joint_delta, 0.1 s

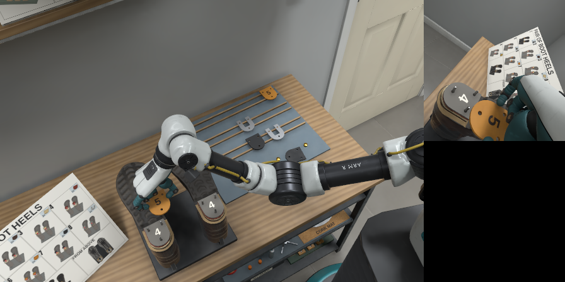R joints 63 12 74 25 -100 -14, 656 -276 1071, -2 6 -100, 95 31 0, 31, tips 15 15 111, 16 78 111, 6 45 63, -10 43 56, -22 42 51. Torso joints 331. Base. Camera 532 211 1956, -4 -59 -81, -98 17 -7

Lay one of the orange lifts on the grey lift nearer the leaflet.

R498491483488524499485t500507499i501494498m500500500r500500500l500500500 B500500500
